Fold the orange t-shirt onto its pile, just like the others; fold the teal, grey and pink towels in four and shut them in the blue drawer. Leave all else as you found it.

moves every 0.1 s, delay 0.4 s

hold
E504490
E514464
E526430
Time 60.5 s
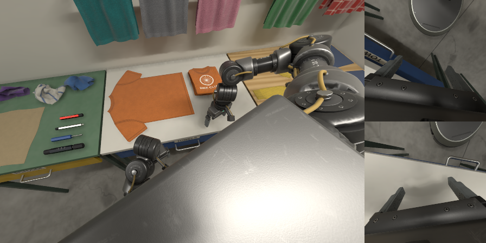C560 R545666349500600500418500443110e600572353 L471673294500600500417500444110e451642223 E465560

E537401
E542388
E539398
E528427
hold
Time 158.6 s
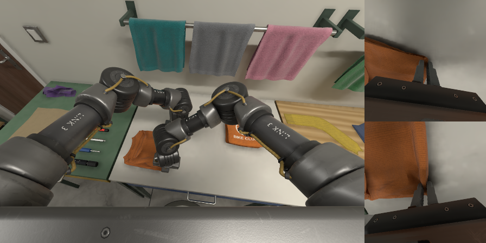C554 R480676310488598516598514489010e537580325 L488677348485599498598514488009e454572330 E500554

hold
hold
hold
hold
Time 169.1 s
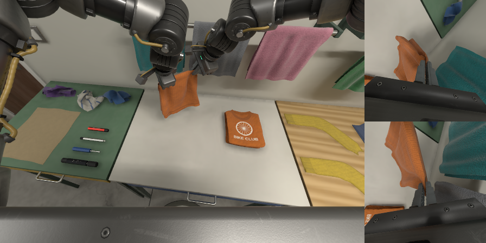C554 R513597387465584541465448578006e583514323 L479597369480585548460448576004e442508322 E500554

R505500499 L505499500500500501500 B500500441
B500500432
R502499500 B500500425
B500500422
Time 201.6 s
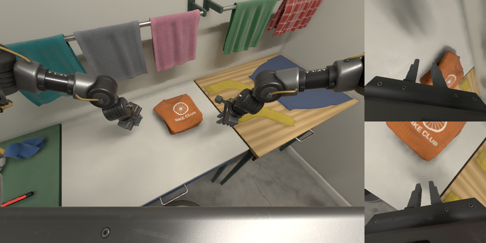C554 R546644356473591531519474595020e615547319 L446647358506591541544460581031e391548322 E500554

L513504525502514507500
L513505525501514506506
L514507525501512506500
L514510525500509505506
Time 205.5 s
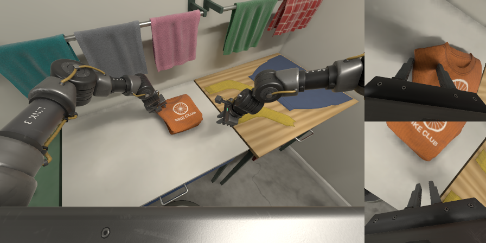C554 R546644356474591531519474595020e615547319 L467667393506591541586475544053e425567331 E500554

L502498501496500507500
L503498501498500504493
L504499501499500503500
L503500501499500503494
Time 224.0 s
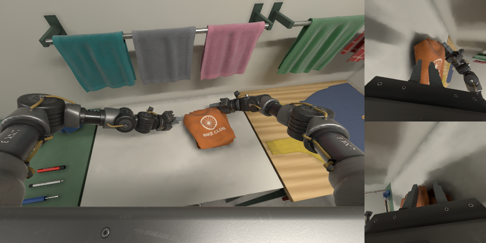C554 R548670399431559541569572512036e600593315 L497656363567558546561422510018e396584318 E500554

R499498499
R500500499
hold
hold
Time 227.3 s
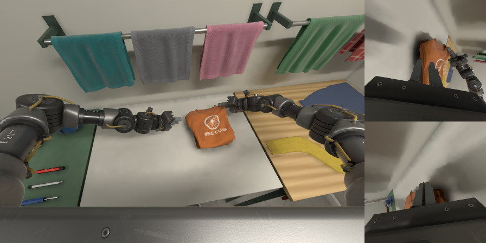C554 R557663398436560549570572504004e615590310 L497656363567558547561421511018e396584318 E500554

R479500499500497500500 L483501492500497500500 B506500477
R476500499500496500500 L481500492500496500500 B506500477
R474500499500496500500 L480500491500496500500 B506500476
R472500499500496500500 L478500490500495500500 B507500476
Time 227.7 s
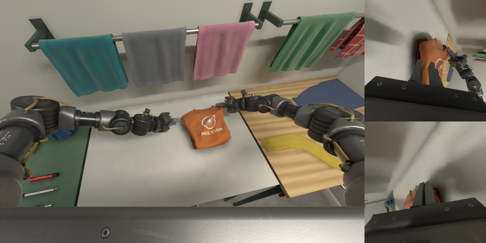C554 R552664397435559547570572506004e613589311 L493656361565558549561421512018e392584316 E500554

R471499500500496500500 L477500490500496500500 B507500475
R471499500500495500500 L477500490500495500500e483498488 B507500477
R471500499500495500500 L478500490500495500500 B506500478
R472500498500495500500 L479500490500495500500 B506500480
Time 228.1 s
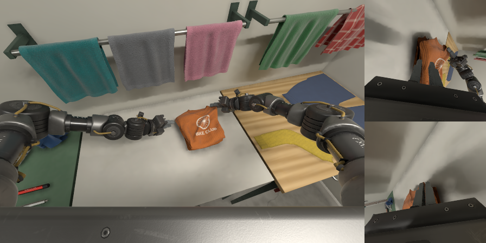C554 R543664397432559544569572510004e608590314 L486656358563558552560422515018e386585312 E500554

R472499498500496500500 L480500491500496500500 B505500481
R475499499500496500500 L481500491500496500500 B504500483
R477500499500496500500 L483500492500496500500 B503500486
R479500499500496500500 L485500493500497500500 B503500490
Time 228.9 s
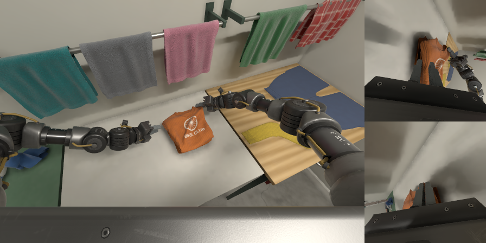C554 R522664396427559535567572518004e593591319 L469656350556558559558422523018e373585301 E500554

R494500500 L495500498
R495499500 L497500499500499500500
L499500500
R500500500
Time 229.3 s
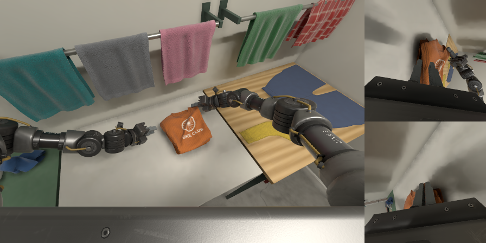C554 R515664396426560532567572520004e588591321 L465656348554558561557422525018e370585298 E500554

hold
hold
hold
hold
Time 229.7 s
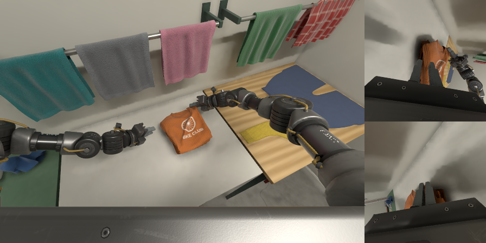C554 R514664396426560532567572521004e586591322 L463656348553559561557422526018e369585297 E500554

R501501500 L509498508496501506503
R502502501 L517497516492501512505
R504503502 L521495523491501515500
R505504502 L519497522490501516507
R504503501 L517497521490501517500
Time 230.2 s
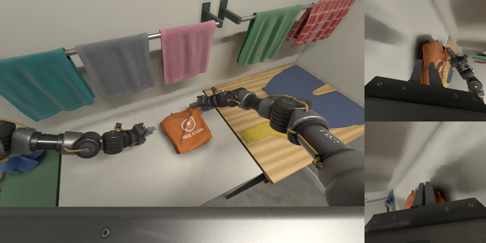C554 R514664396426560532567572521004e586591322 L464656348553559561557422526018e369585297 E500554

R501501500 L515498518490501517503
R501501500 L513500517491501516500
R502501501 L511500517490501516500
L510500516490501517500e556477524
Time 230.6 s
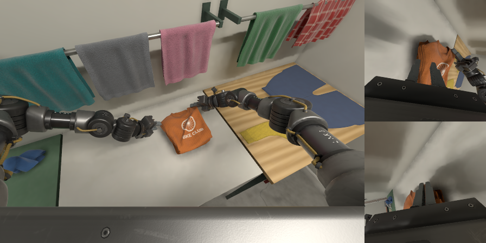C554 R515665397426560532567572521004e586591321 L470655355543573553570436532026e381576312 E500554

R502501501 L509500515490501517505e555481519
L508501514491501516500e553486514
L507502513491501515500e552490510
L505507514492501514500
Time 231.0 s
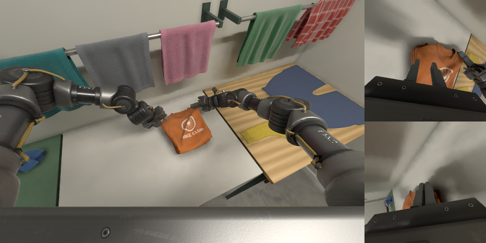C554 R516665397426560532567572521004e586591322 L476654363526587543582457538029e402566326 E500554

L505512515494500512500
L504518513495500511500
L503519510496500509500
L500517505498500506500
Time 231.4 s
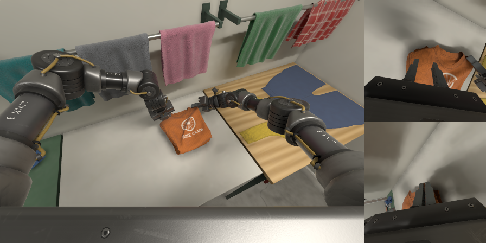C554 R516666397426559532567572521004e585592321 L479655368509594532589478540034e423560332 E500554

L500514502
L499511500
R499500500 L499509500
hold
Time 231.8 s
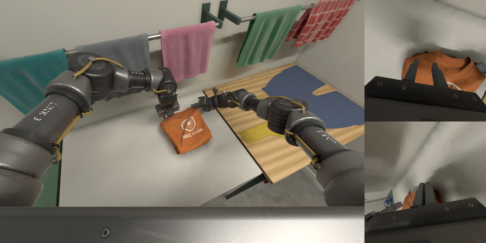C554 R516666397426560532567572521004e585592321 L481661374492597523591498541034e440563332 E500554

hold
hold
hold
hold
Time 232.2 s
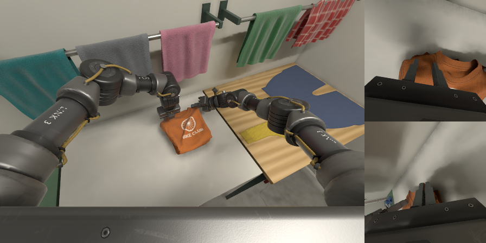C554 R516666397426560532567572521004e585592322 L481666374490597523591500541034e444567332 E500554

L500500500
Re505502501 L500501500
L500503500
L500505499
L500503500
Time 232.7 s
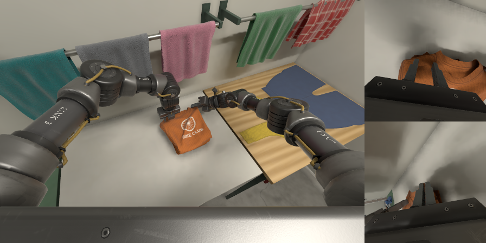C554 R516666397426560532567572521004e585592322 L481667374490597523591500541034e444567331 E500554

hold
hold
hold
hold
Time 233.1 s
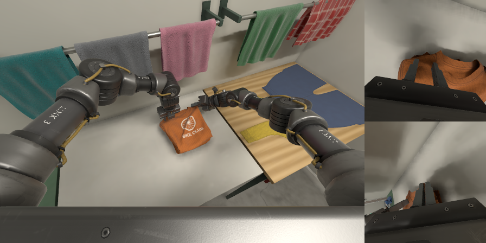C554 R516665397426559532567572521004e586591322 L481666374490597523591500541034e443566331 E500554

L500501500501500497497
L500501500502500495495
L501501500502500495500
L502501501501500497496
L503501501
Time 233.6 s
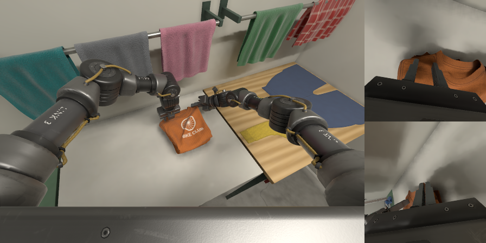C554 R516665398426559532567572521004e586591322 L481666374490597523591500541034e443567332 E500554

L504501501500500500495
L504501501
L503501501500500500496
L503501501
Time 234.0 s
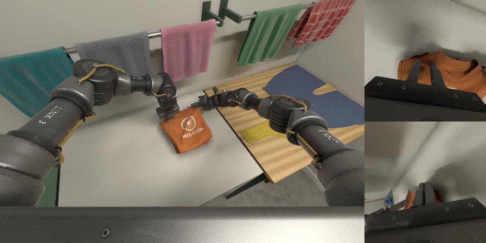C554 R516665398426560532567572521004e586591322 L481666375495597525591494541026e440567332 E500554

L503501501500500499495
L503501502
L503501502500500500497
L503501501
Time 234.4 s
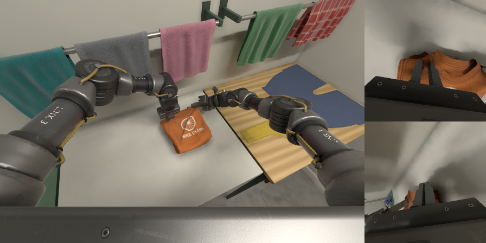C554 R516665398426560532567572521004e586591322 L482666375494597525591495541017e440567332 E500554

L503501501500500500495
L502500501500500499495
hold
L500499500
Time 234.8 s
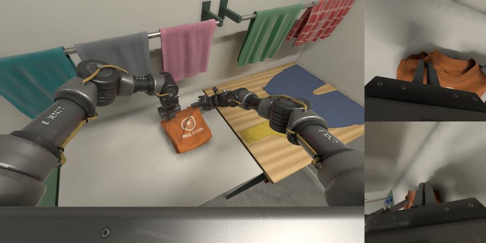C554 R516665398426560532567572521004e586591322 L483666375495597524591495541009e442567332 E500554

L500498500
L500498500501500500490
hold
L500500500
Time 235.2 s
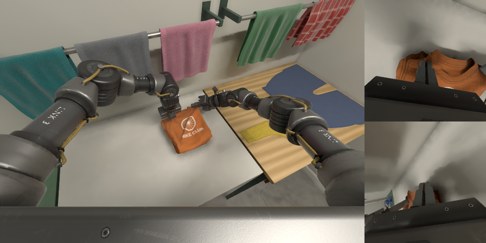C554 R516665398426560532567572521004e586591322 L483666375495597524591494541004e442567332 E500554

hold
hold
R499499499501500500500 L502491500503504499500
R499498499502500501500 L505482500507507498500
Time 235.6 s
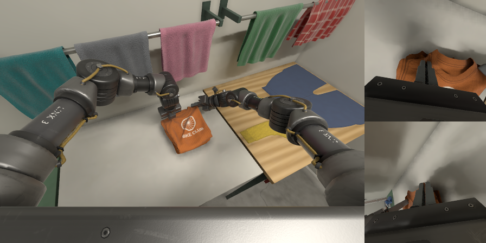C554 R516665398426560532567572521004e586591322 L483665375495597525591494541003e442567332 E500554

R498497498502500501500 L507476499510509497500
R498496497502500501500 L508477497510509497500
R498495497502500501500 L509477497509509496500
R499495497502500501500 L511477496509509496500
R500495497503500501500 L513476496509510497500
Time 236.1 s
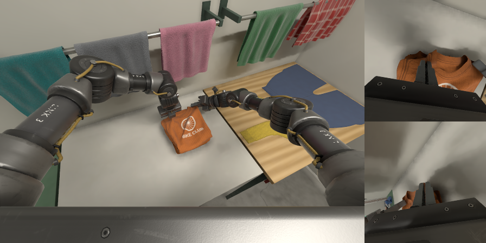C554 R516664397426558533566572522004e586591321 L485661375498595531593490535003e439564332 E500554

R499494496503500502500 L513477495509510497500
R499492496503500502500 L515476494509509497500e494485500
R500490495504500502500 L516476492509508497500e497484501
R501489494505500502500 L519474491509508497500
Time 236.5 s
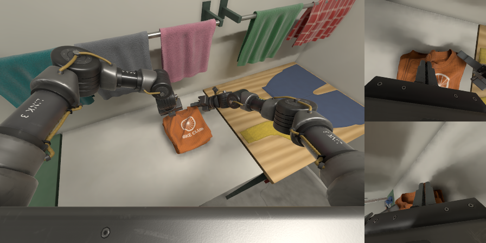C554 R515662396425557534565572524004e589591321 L489652374508590543596482522003e432559333 E500554

R501488491505500502500 L522474489508508497500
R502486490504500502500 L525474488508508497500
R502485489504500503500 L526475486508508497500
R503486489504500503500 L526477485508508497500
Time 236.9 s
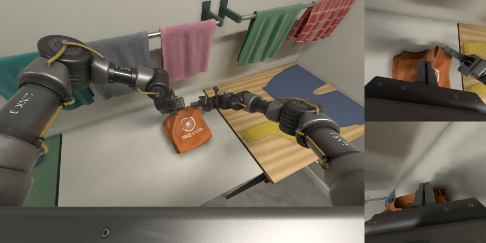C554 R515659395424553537564572528004e594591319 L495643372517584552597476507003e429553333 E500554

R504486489505500503500 L526480484508508497500
R505486489506499503500 L525484483508508497500
R505487489506499503500 L525486481508508497500
R506488488506500503500 L526487479508508497500e516497500
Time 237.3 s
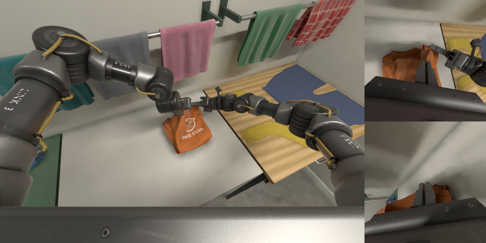C554 R515655391423549540562572531004e601591316 L503634368525578558596473496003e431548333 E500554

R507487487506500503500 L527488478508508497500e520497500
R508487486506500503500 L527490476508508498500
R508488487506500503500 L526493476507507498500
R505492491 L517495484505505498500
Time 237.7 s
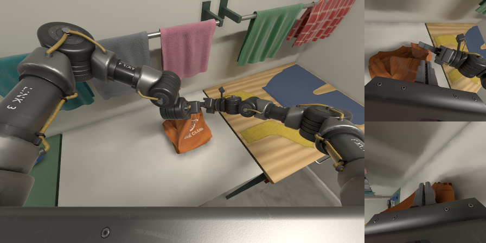C554 R517649387421543544559571538004e608591313 L514626360535569563593470481003e435546333 E500554

R502497496 L507499492
hold
L498500500500500500500
hold
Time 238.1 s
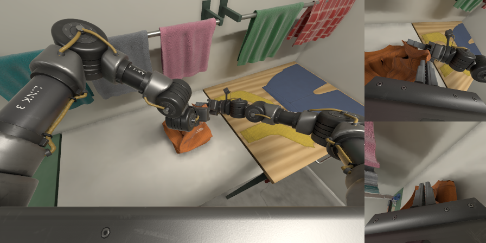C554 R520643381419536547557570543004e616591308 L524622351544561566590470468003e443545333 E500554

hold
hold
L500500500
hold
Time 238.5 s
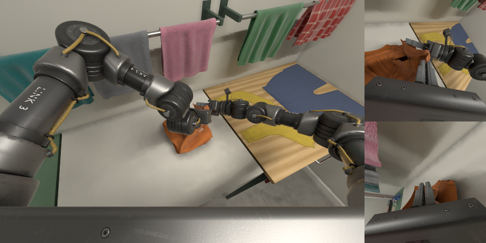C554 R521643381419536547556570543004e617591307 L525622350545560566589469467003e445546332 E500554

hold
L500500500
hold
R499502502499500499500 L499503504499499499500
